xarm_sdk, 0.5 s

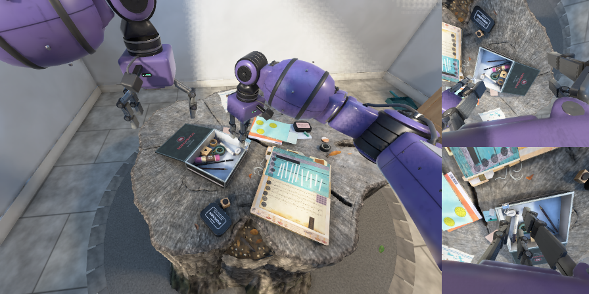R 684 -126 673, 0 2 -100, -51 86 2, 20. L 612 100 834, 0 0 -100, 0 100 0, 128. Head -6 49. Camera 245 -8 1122, 66 -7 -75, -10 -99 0
right.set_servo_cartesian([683.6, -125.7, 673.0, 178.7, 0.5, -149.6])
right.set_gripper_position(131)
left.set_servo_cartesian([611.7, 99.6, 833.6, 179.9, 0.0, -180.0])
left.set_gripper_position(850)
head.move(-5.8, 48.7)

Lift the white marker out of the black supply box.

right.set_servo_cartesian([702.1, -101.6, 664.3, 180.1, 0.0, -148.8])
left.set_servo_cartesian([611.5, 99.6, 833.8, 180.0, 0.0, -180.0])
head.move(-5.8, 48.8)
